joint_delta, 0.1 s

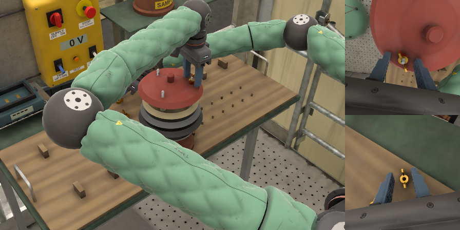R joints 93 15 -107 70 -92 36 14, 1025 110 55, 45 45 -77, 71 -71 0, 34. L joints 112 33 -99 108 108 -87 -23, 704 37 281, 0 -1 -100, 100 -10 0, 46. Torso joints 523. Base. Camera -57 746 1043, 58 -48 -66, -63 -78 1

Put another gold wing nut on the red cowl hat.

R495499498499496496501500 B500500500
